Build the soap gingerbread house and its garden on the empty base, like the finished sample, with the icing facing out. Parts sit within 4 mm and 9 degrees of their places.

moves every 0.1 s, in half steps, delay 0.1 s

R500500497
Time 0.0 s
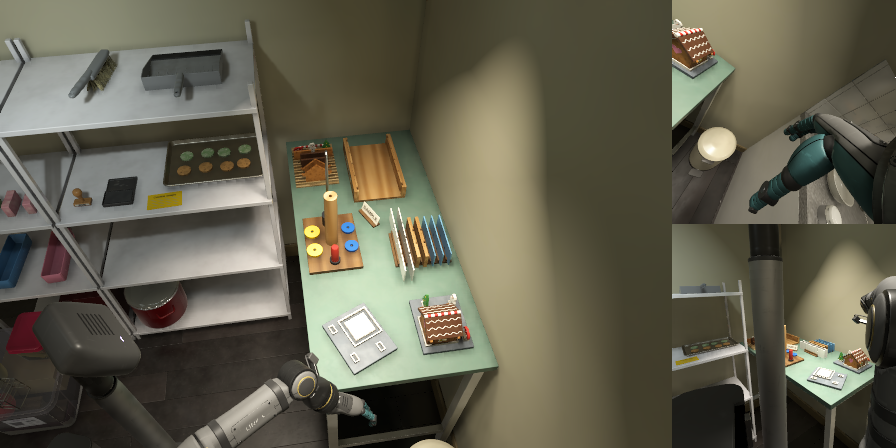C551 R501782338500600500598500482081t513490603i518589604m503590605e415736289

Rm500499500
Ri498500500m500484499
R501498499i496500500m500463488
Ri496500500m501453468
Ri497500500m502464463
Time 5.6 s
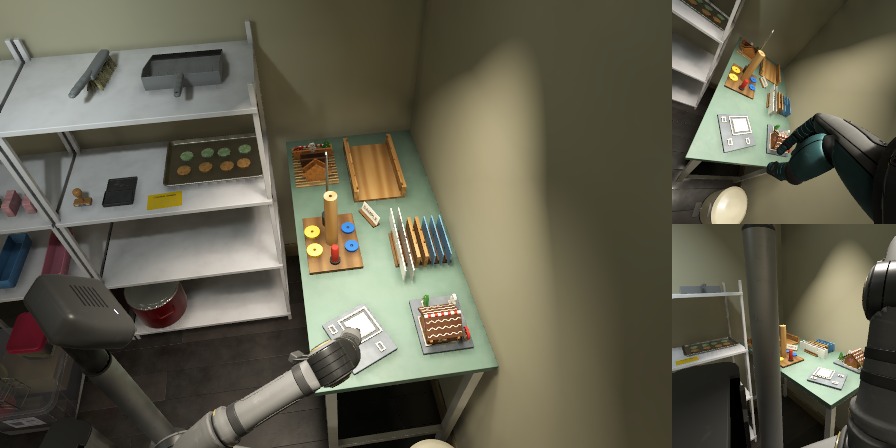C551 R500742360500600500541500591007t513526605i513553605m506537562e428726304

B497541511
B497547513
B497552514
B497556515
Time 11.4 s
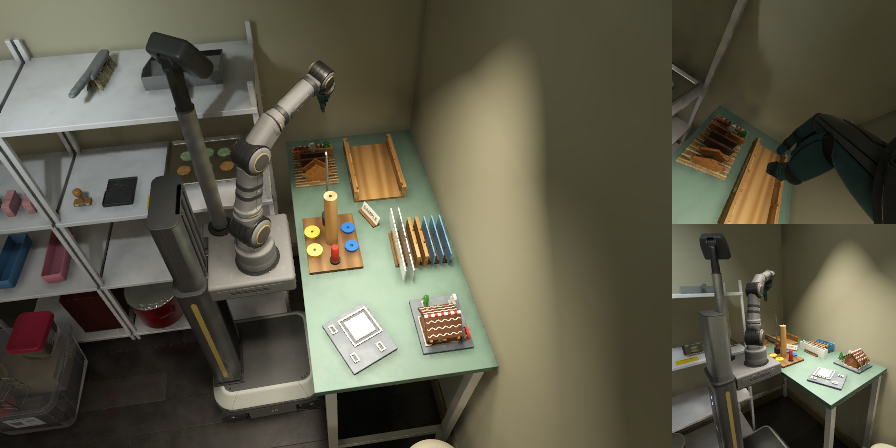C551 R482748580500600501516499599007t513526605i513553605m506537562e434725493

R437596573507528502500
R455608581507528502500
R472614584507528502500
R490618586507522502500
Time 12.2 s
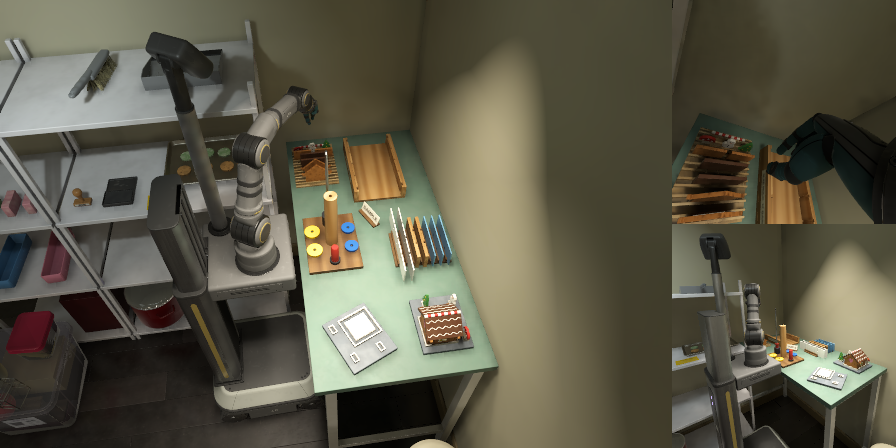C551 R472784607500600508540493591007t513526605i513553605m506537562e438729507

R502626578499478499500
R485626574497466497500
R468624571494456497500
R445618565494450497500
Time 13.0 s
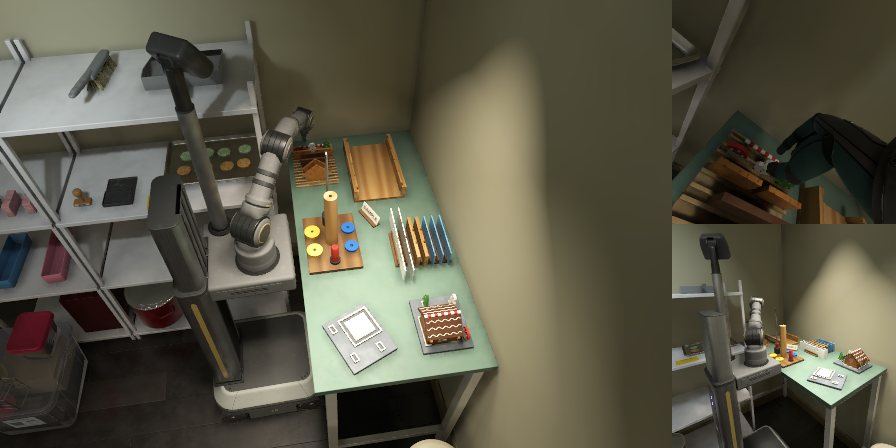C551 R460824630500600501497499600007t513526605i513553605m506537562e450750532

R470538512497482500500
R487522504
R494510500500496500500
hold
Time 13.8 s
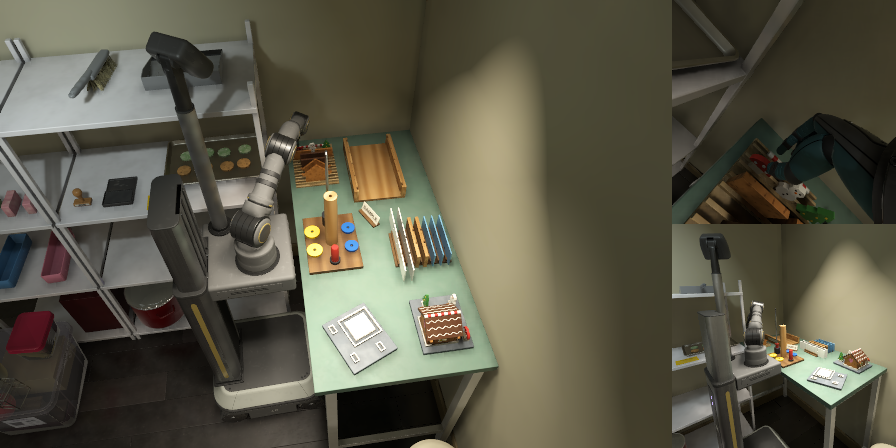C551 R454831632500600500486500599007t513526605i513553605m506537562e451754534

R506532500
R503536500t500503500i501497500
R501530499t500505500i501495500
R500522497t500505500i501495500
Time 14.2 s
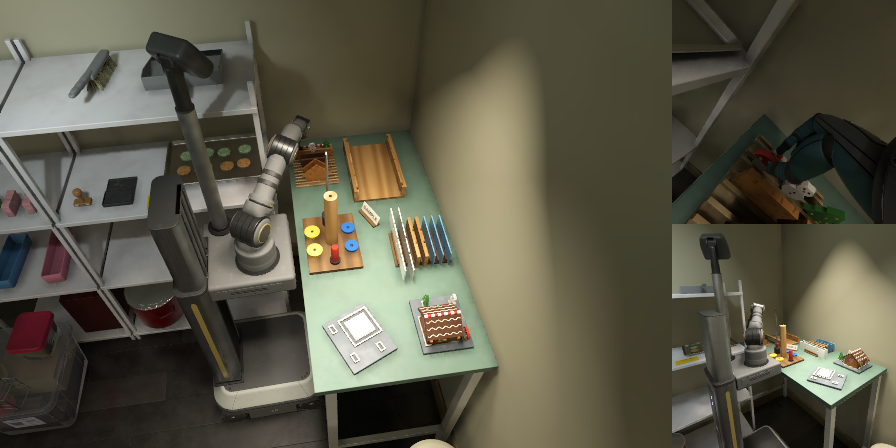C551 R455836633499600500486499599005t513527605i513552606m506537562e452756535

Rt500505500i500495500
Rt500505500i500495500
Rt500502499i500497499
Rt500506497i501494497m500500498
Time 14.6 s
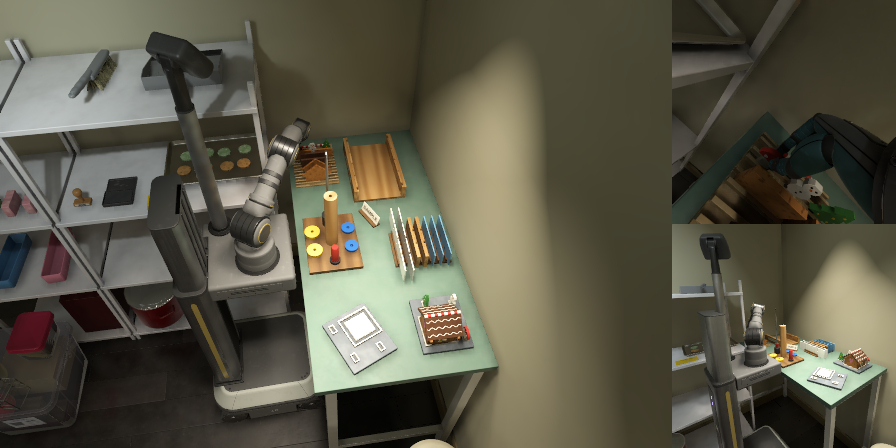C551 R455838632499600501486499599000t513531605i513548606m506537562e453758536

Ri501494497m500500497
Rt500508498i501493498
R501492499m500500497
R501482499
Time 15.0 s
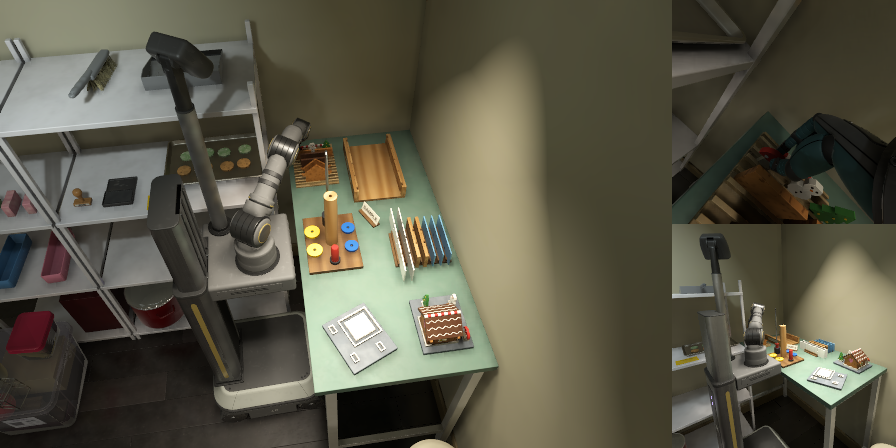C551 R455838632500600500486499599000t512531604i513548605m506537560e453758536

R501464499
R503444497t501506498m500500497
R509422495500504503500
R519402491500508503500
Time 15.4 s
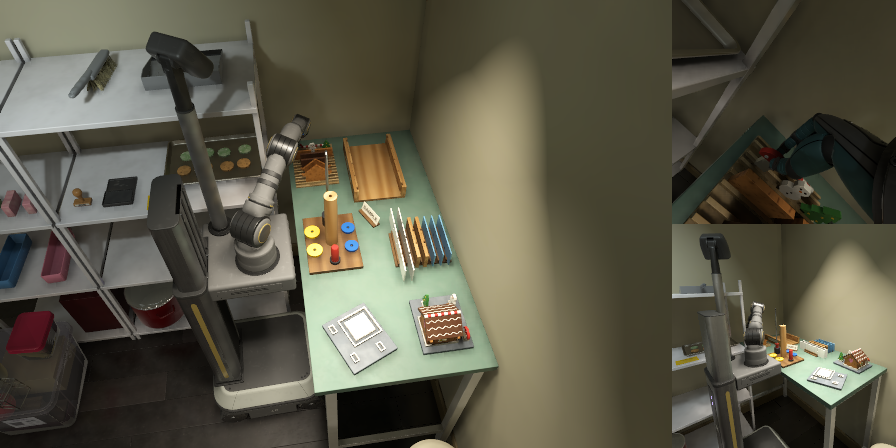C551 R455830632499600501486499599000t512531605i513548606m506537556e452754534

R535386481498518504500
R553376469500528506500
R571374456498540507500
R587382444497552508500
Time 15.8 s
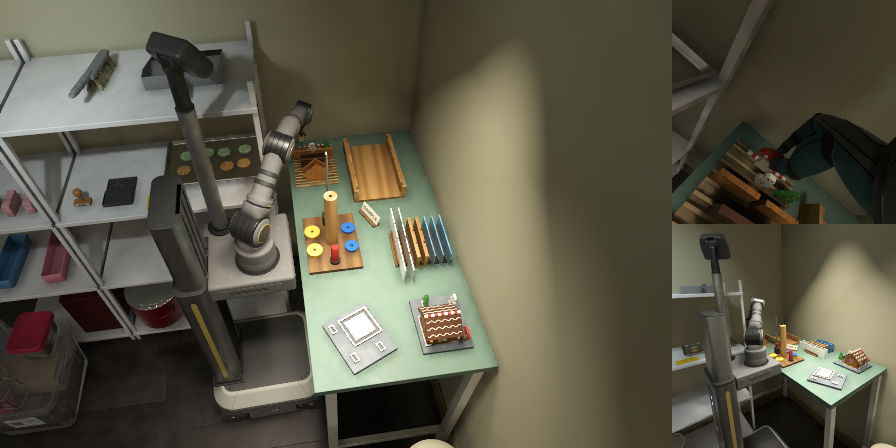C551 R462810628496600501501499600000t512531604i513547606m506537556e450745527

R594396431497562508500
R599412421495568510500
R598428411494572508500
R595442403493572507500
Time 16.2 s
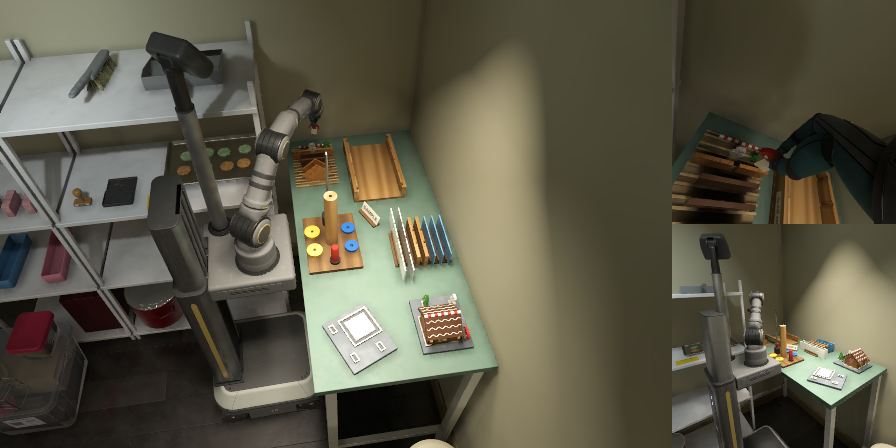C551 R478795616491600501537503593000t512531604i513547606m506537556e447736518

R590454397490574507500
R584464391490574507500
R579472388490574507500
R575480384490572504500
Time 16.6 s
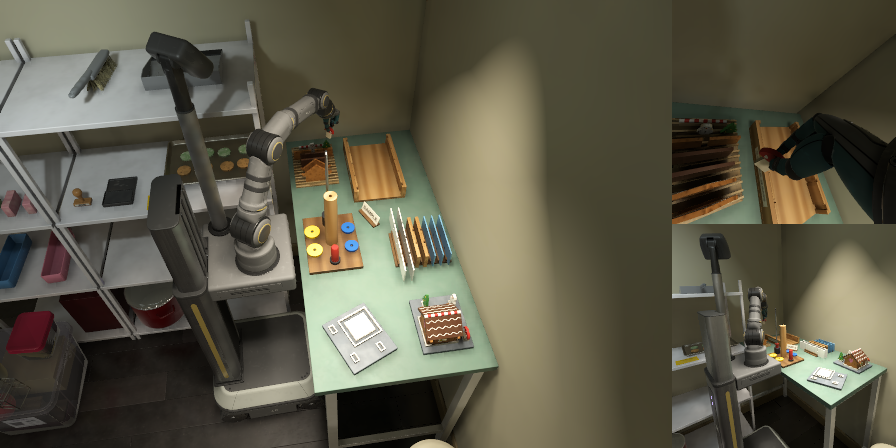C551 R490788601488599500568508573000t512531604i513547606m506537556e443732512

R569486378490572504500
R564490372487572504500
R560494368487574504500
R556498363486574502500
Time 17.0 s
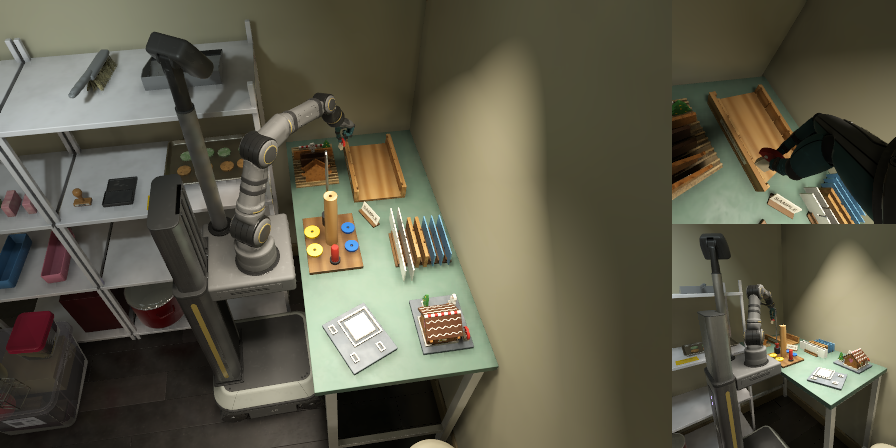C551 R502786581485599501592514538000t512531604i513547606m506537556e440729505

R549504359486574502500
R543508356486572502500
R538510353484572501500
R535512350486572500500
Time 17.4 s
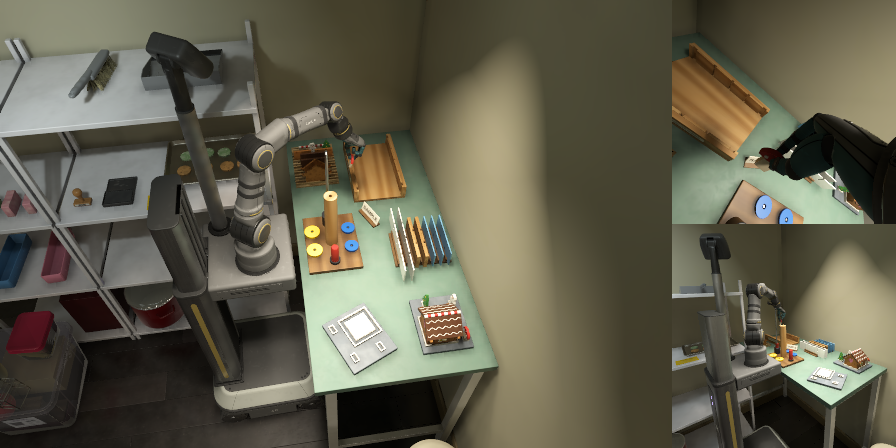C551 R510787554483599501598517490000t512531604i513547606m506537556e438726498

R529516347486574500500
R525518345486574500500
R518520344486574500500
R514524345486572500500
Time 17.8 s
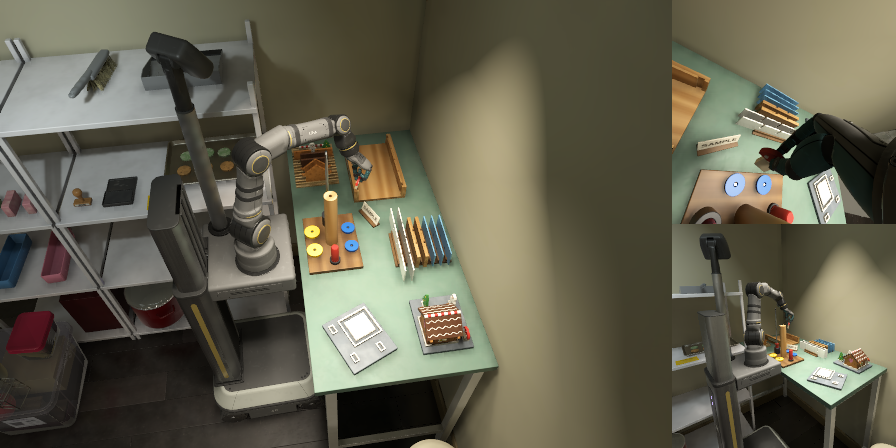C551 R514789532484599501587515453000t512531604i513547606m506537556e437725494

R508526345486572500500
R503528344485572498500
R498530346486574497500
R492532348487574495500
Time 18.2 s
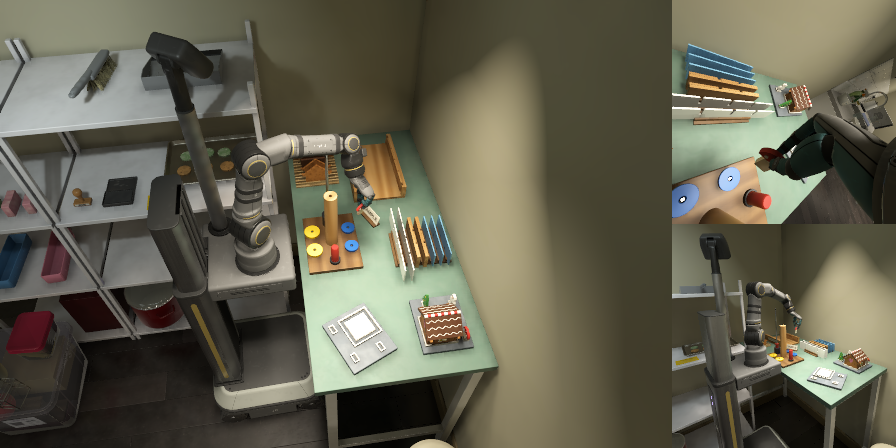C551 R515793506485599500560509421000t512531604i513547606m506537556e437725490

R488534350489574497500
R482536352489572497500
R477538355490572495500
R472540359489572494500
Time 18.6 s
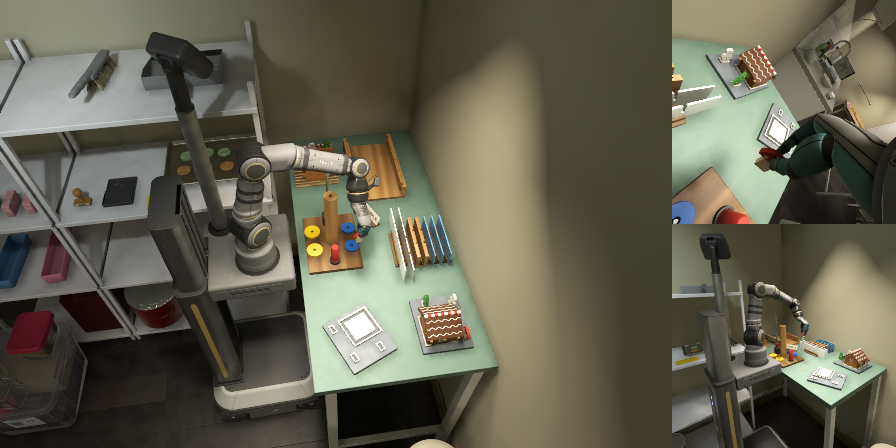C551 R513799481487599500522503402000t512531604i513547606m506537556e439725489

R468542363490574493500e531508512
R465544369492574494500
R462546374493572493500
R457550378493572493500
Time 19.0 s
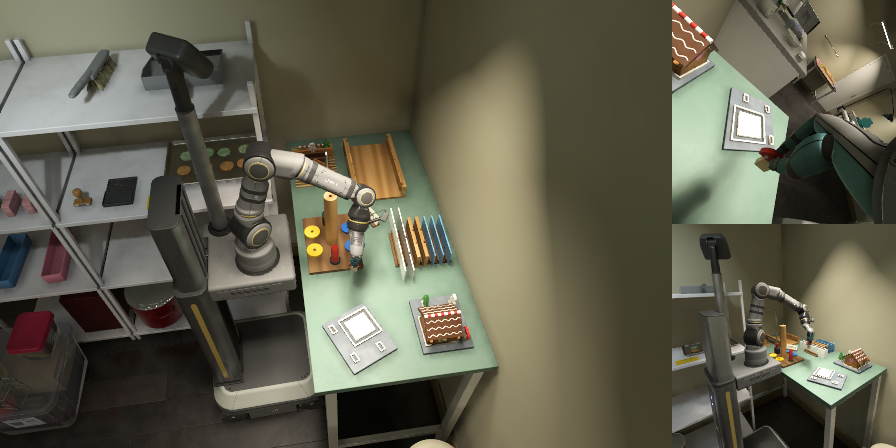C551 R508806458491600500479498402000t512531604i513547606m506537556e443726490

R452554384493572493500
R449558389495574491500
R448562401495570491500
R451564412497566491500
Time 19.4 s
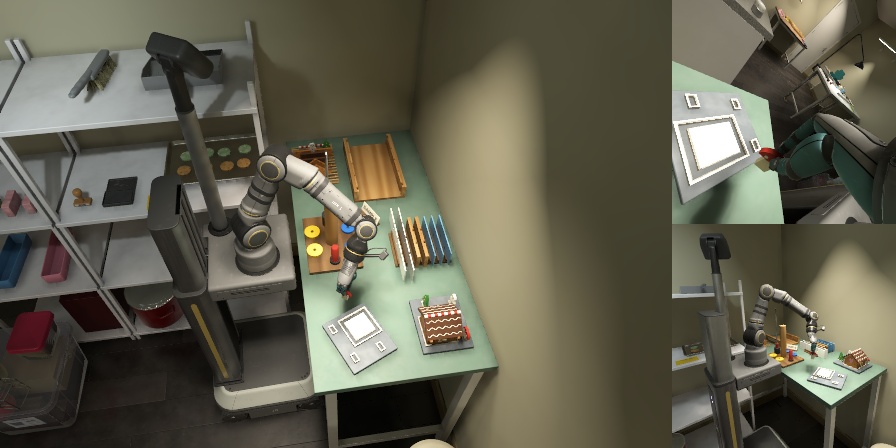C551 R500816439495600500440497420000t512531604i513547606m506537556e453730492

R456564426499556493500
R465562442500546494500
R474556461499532496500
R485546478499518499500
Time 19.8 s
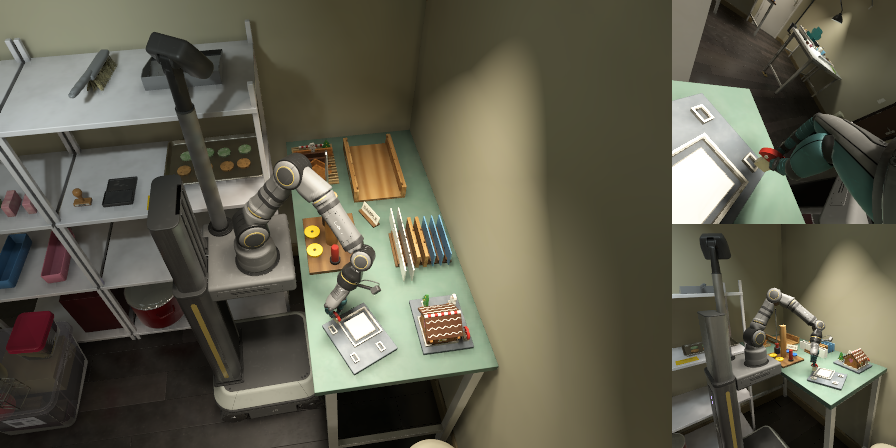C551 R492828426499600500417500445000t512531604i513547606m506537556e467737489

R492532491499508499500
R497516497
hold
hold
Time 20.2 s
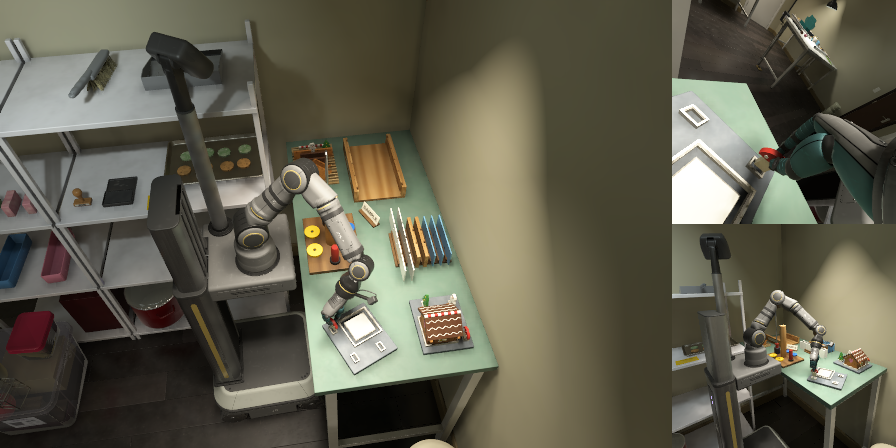C551 R491832425500600500415500448000t512531604i513547606m506537556e469739489

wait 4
R501500501
hold
hold
R500500500500504503500
R499502501497510506500
R500506503496512507500
R500510503
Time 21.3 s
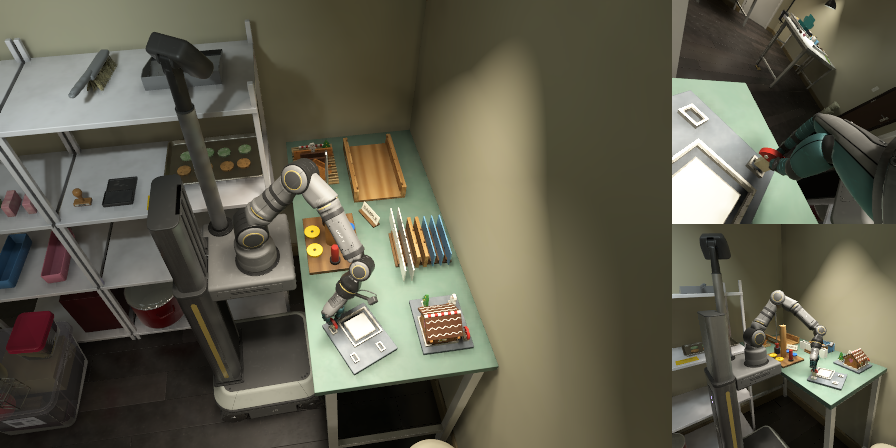C551 R491832425498600499413498451000t512531604i513547606m506537555e471740489

R501514501
R500514500
R500514500
R500514500
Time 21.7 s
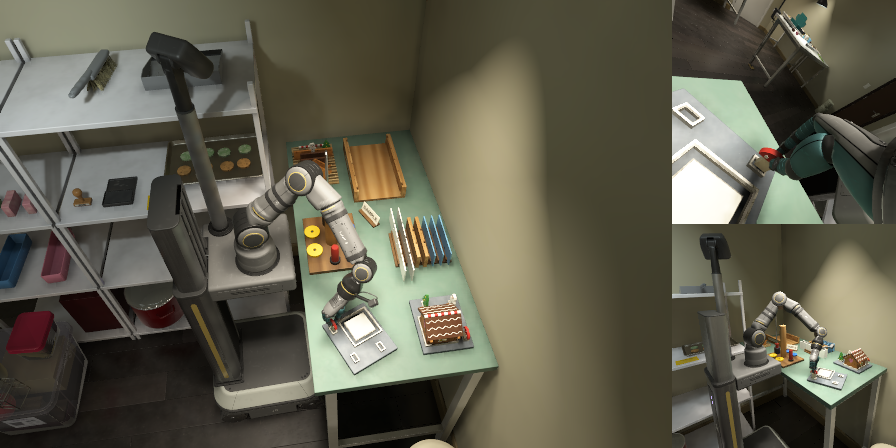C551 R491834426497600498412496453000t512531604i513547606m506537555e472742489

R500512500
hold
R501504499
hold
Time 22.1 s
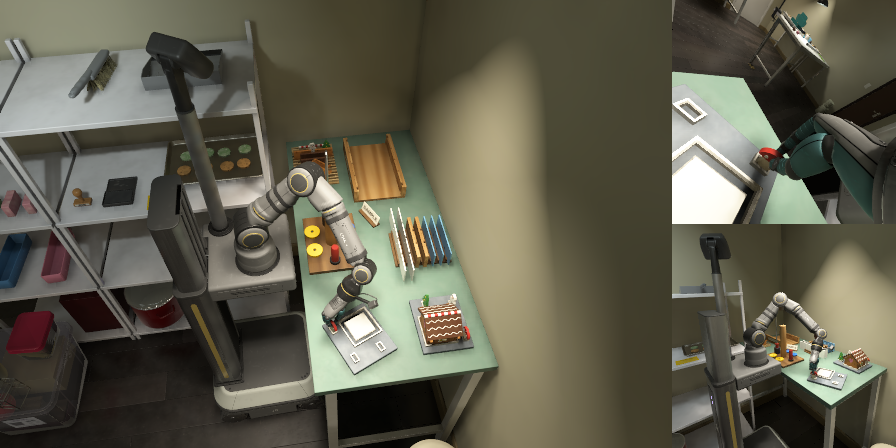C551 R491836426497600498412496453000t512531604i513547606m506537555e474743489

Rt502506498i501492497
hold
Ri501494498
R500498500t500503499i500498499
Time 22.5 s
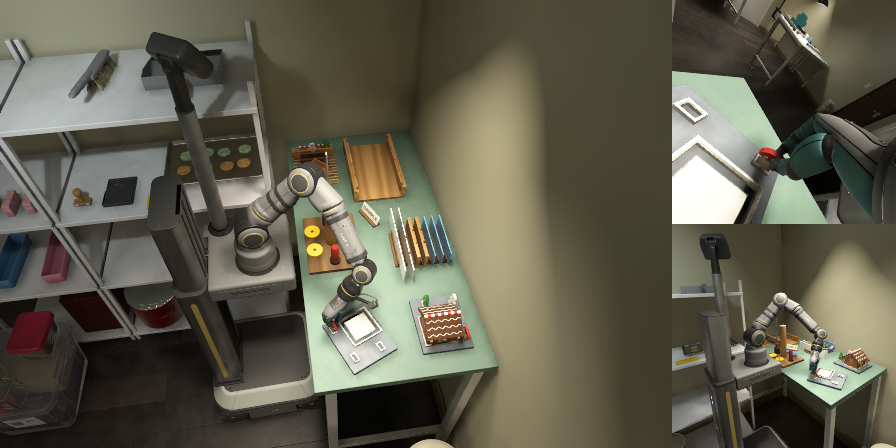C551 R491836426497600498412496453000t513530605i514547605m506537556e474743489

Rt499500500i500501500
R500496500t500499500i500502500
Rt500498500i500502500
R500496500t500498500i500502500
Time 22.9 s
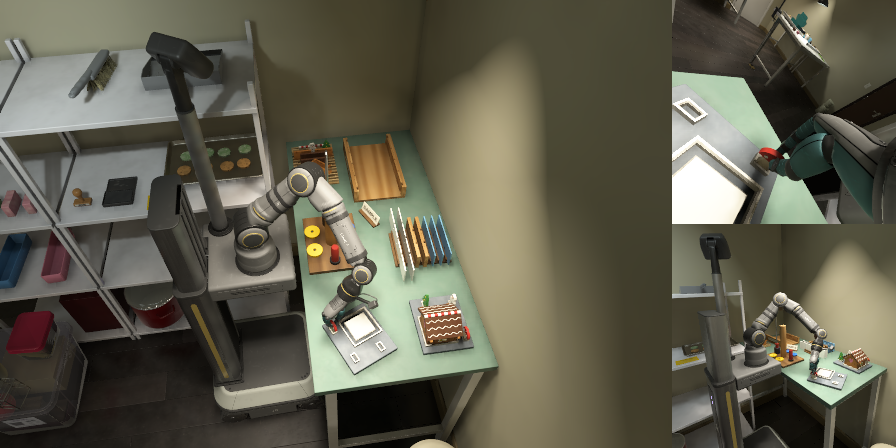C551 R491836426497600498412496453001t513529605i513549606m506537555e473743489

R500496500t500496500i499505500
R500488500t500493500i499507500m500500502
R500476500t500499500i499501500m500501503
R503456503500498500500t500499500i500500499m500500504
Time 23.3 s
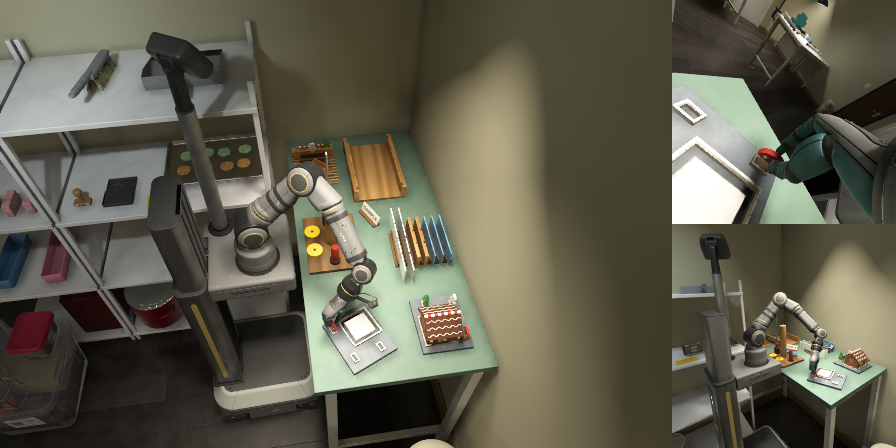C551 R491835426497600498412496453008t512525605i513554606m506537556e473742489

R508436509500494500500t500501500i500499500m500501503
R516414526500484503500m500500502
R528400545500472503500m500500502
R540396572501456504500
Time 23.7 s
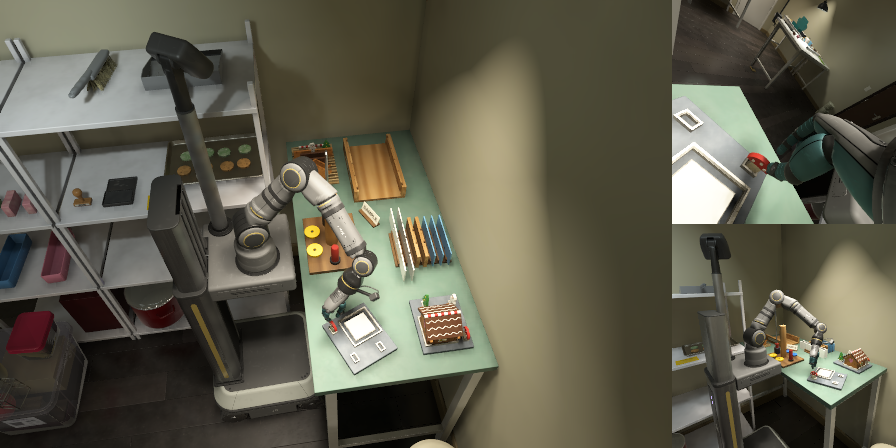C551 R492826427497600498414496450008t512525605i513554605m506537560e468738490

R552402594504442504500
R557414611504432504500m499500501
R558426621504428504500
R557436625503426506500m500500501
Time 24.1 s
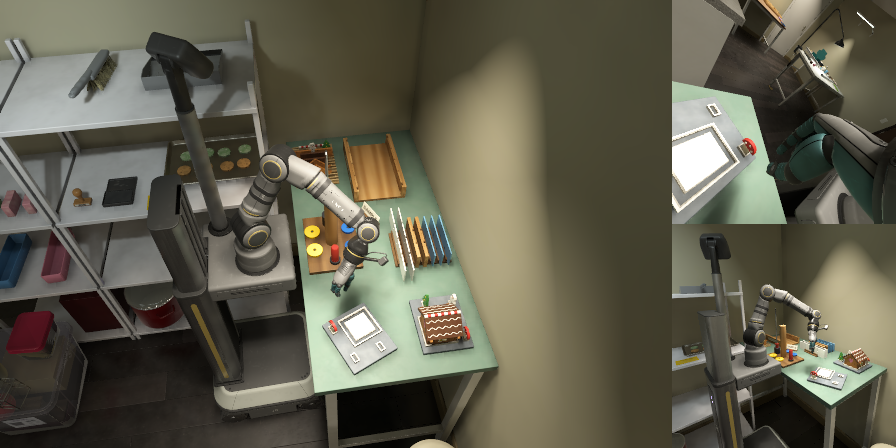C551 R499809441495600498432495427007t512525605i513554606m506537561e453730493

R554446628504426507500
R551454631505426506500
R548460633507426504500
R542466633507426504500
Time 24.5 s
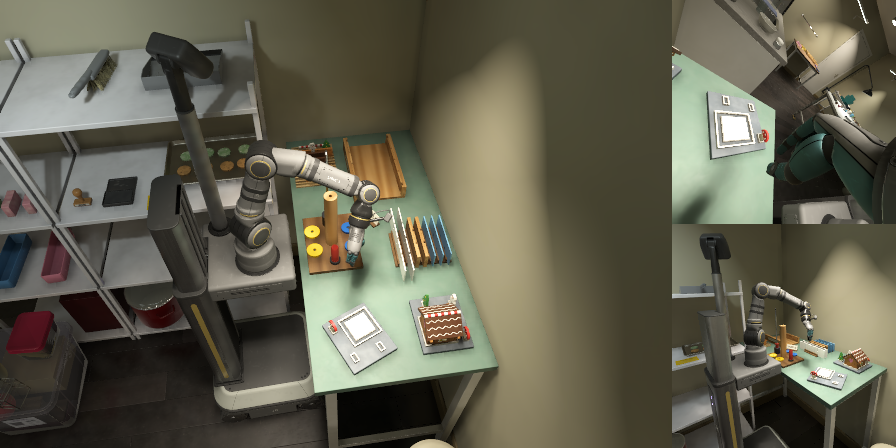C551 R509798465493600497474495403007t512525605i513554606m506537562e442726492

R539470633506426503500
R536474636506426503500
R534478636506424503500
R529480637506424503500
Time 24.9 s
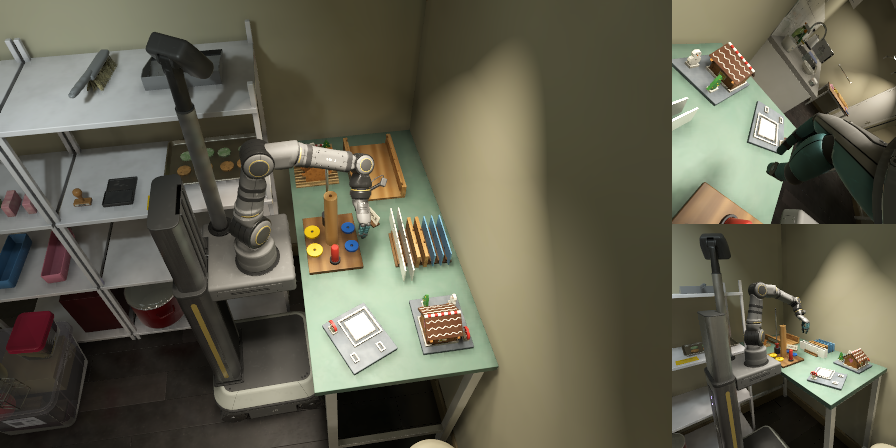C551 R516793488492600497518498402007t512525605i513554606m506537562e440726493

R525484638506426503500
R519486638506426503500
R516488638506426503500
R512490639507426502500
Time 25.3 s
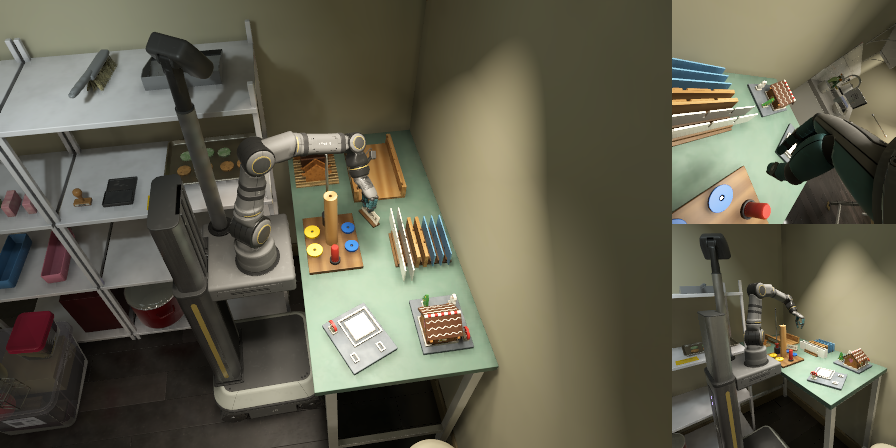C551 R520791508492600496553501415007t512525605i513554606m506537562e440726495

R509492639507426502500
R504494639506426500500
R501496636506424500500
R495498636506424500500
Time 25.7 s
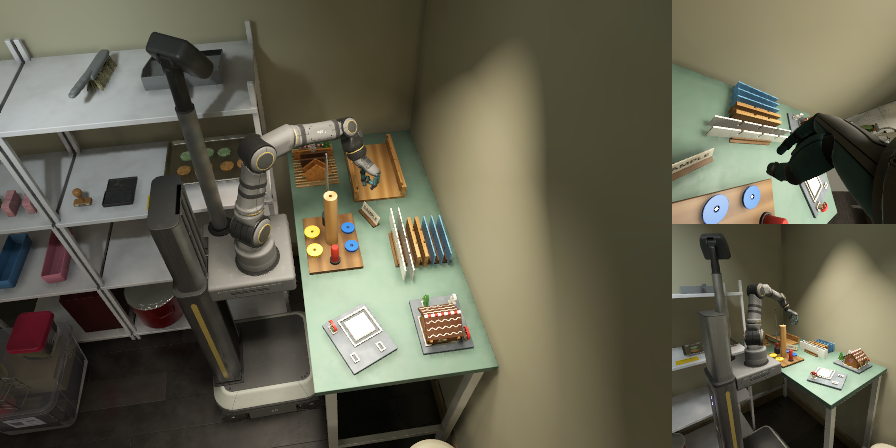C551 R522789535492600495587504450007t512525605i513554606m506537562e440727500

R492500636506426500500
R488504634504426499500
R484506632504426499500
R480508631504424499500
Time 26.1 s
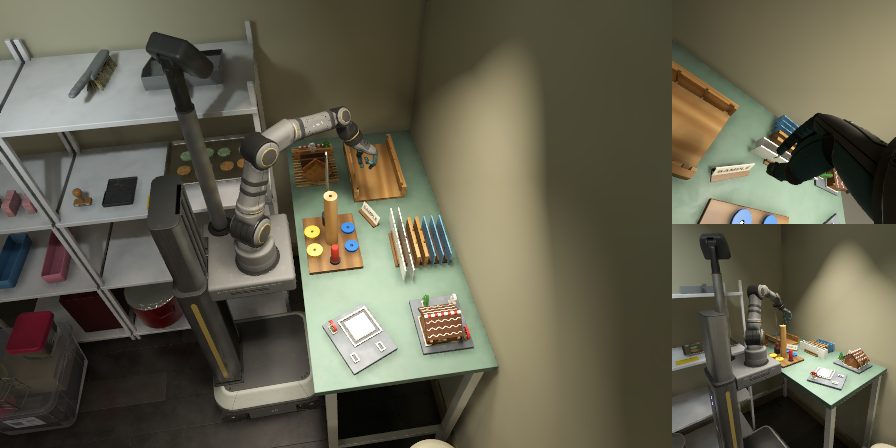C551 R520790558495600494600505492007t512525605i513554606m506537562e442729505

R476510629504424499500
R470512626504426499500
R466514625503426497500
R460518622503426497500
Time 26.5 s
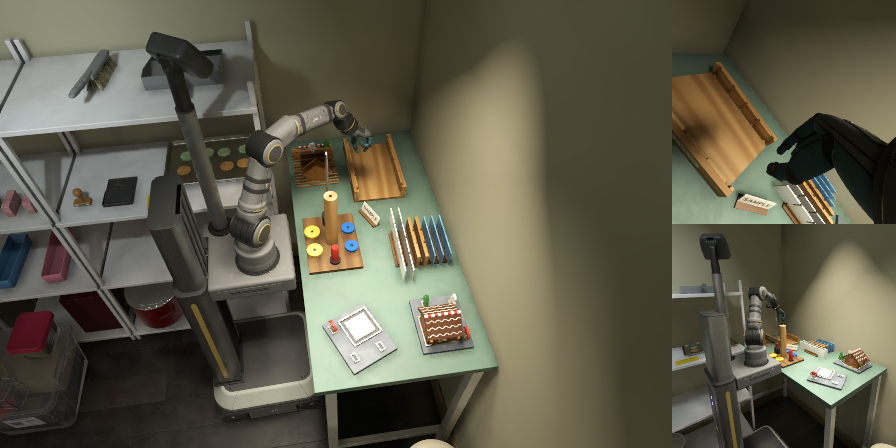C551 R516792580498600494594504535007t512525605i513554606m506537562e445732511

R458522619503424497500
R454526614503426497500
R449528613503426497500
R447532610504426496500
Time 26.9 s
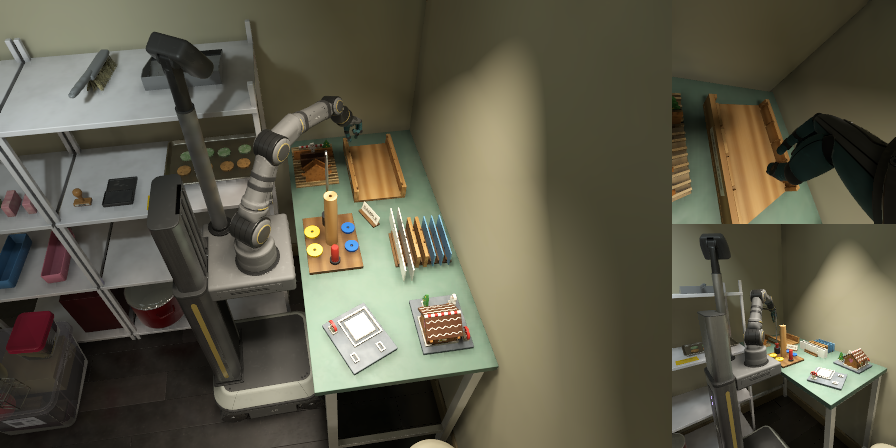C551 R509795598502600494574503567007t512525605i513554606m506537562e449736516

R441538607504424496500
R438546601502426496500
R436554598502426496500
R433568595502426496500
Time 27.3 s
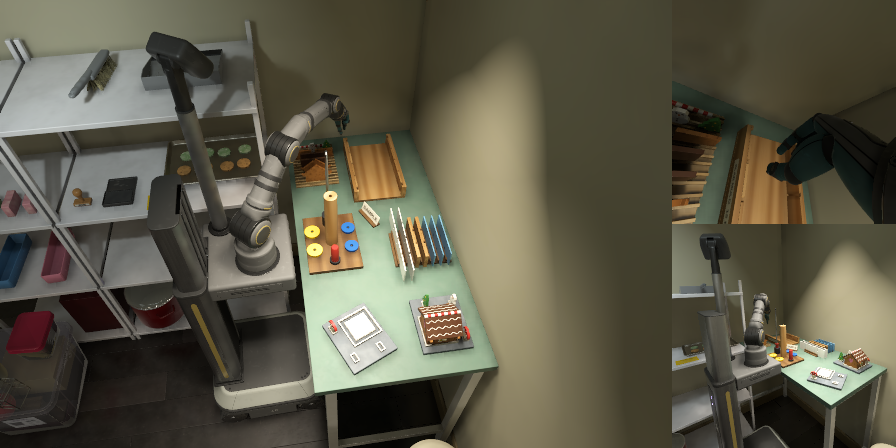C551 R500801617506600497539500592007t512525605i513554606m506537562e455744523

R432584591502428496500
R442594573502440496500
R456598552502456496500
R475584529500474497500
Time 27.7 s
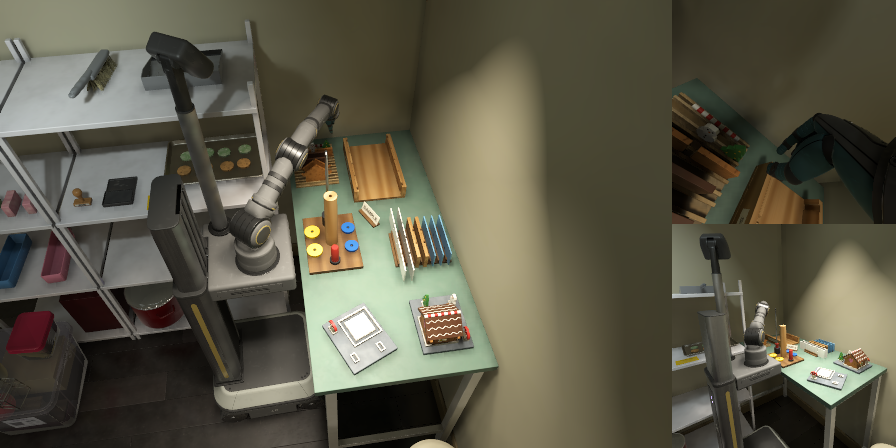C551 R488816634510600500495500600007t512525605i513554606m506537562e460763535

R487566512
R496540504
hold
hold
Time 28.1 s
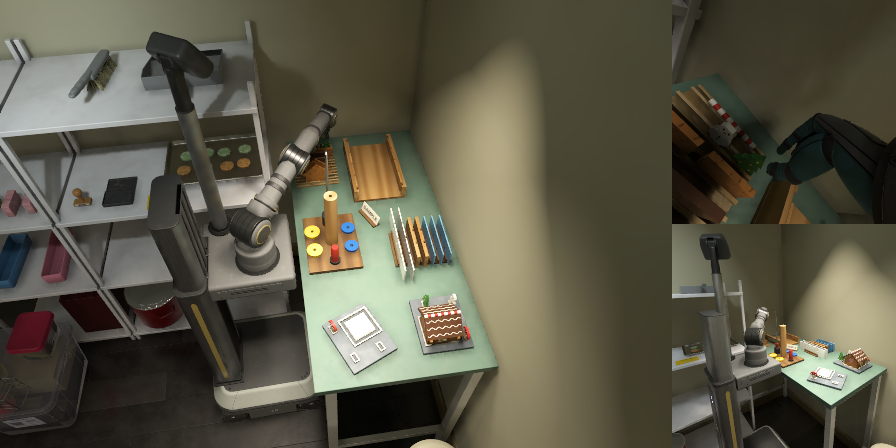C551 R485826637510599501487500599007t512525605i513554606m506537562e461769537

hold
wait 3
R502498496
hold
hold
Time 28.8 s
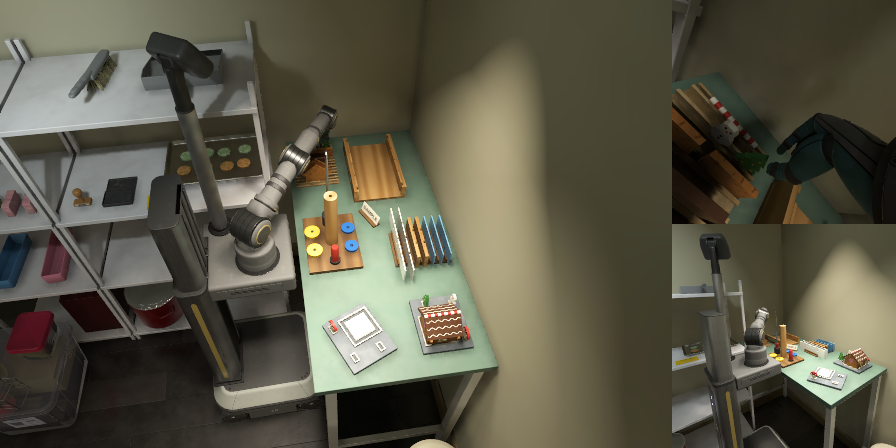C551 R485827637510599501487500599007t512525605i513554606m506537562e461769537

R500498497
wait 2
R494508497501498501500
R490518495
R490528495
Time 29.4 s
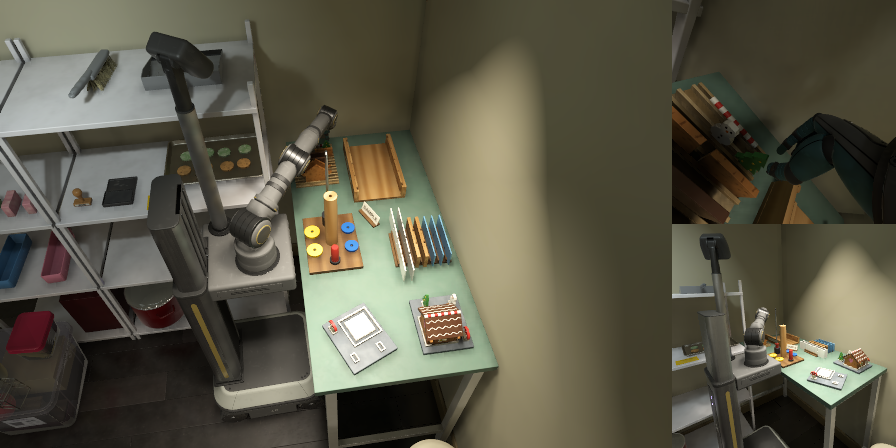C551 R485827636510599501487500599007t512525605i513554606m506537562e461768537

R494530497t500503500i500496500
R499526499t500506500i501494500
R501520499i501494500
Rt500505500i501494500
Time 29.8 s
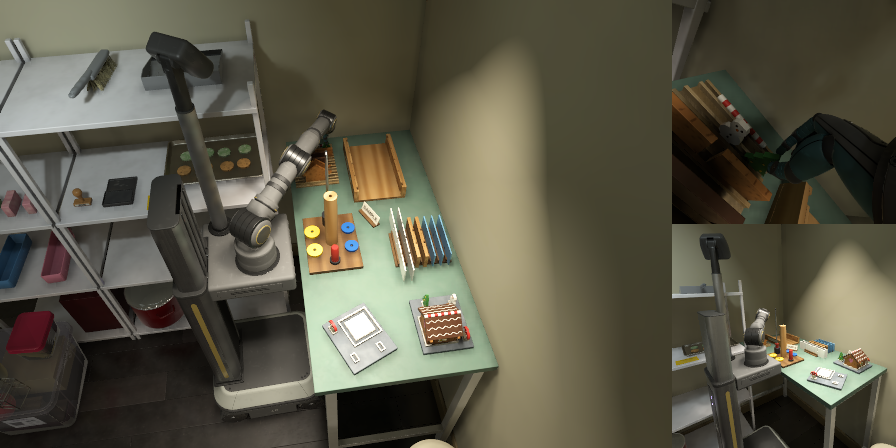C551 R484832636510599502487500599004t513527605i513551606m506537562e461769537

Rt500505500i500495500
Rt501504498i501495498
R500500497t501506498i501493497m500500497
hold
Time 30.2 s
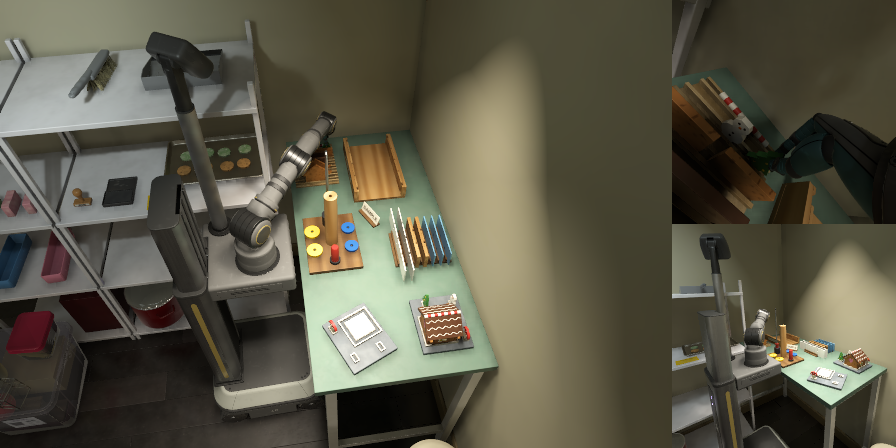C551 R484833636510599502487500599000t512531605i513548606m506537562e462770537

Rt500509498i501491498
Rt501509498m500500497
R501494499
R501484499
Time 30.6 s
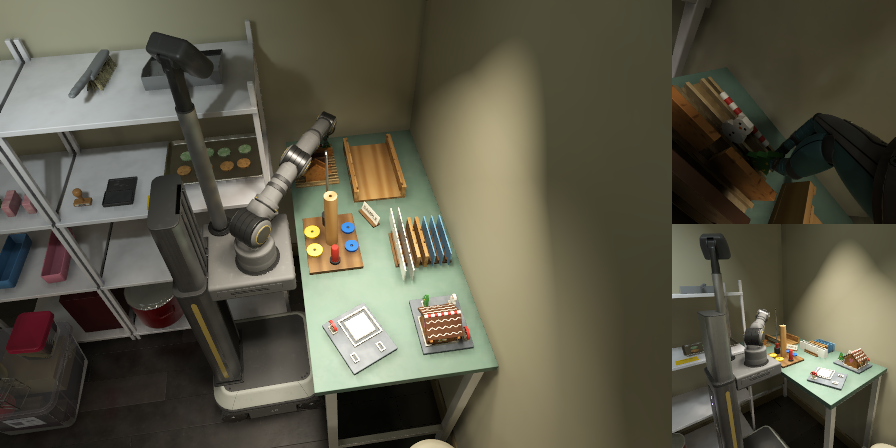C551 R484833636510599502487500599000t512531605i513547606m506537559e462770537

R503468497i502491497m500500497
R503446494500502500500
R510426488500508500500
R521408478500514503500
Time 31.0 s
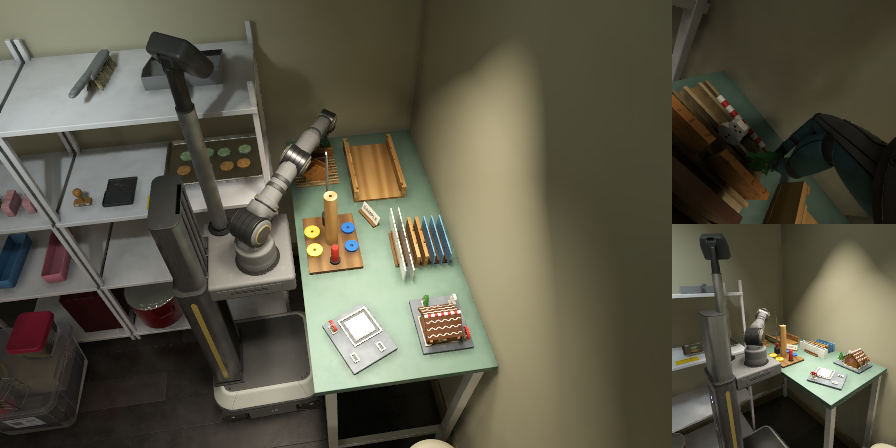C551 R484828636510599502487500599000t513531605i514547606m506537555e461766536

R538400459500526503500
R557398438498540504500
R572406416497554506500
R580418401497564506500
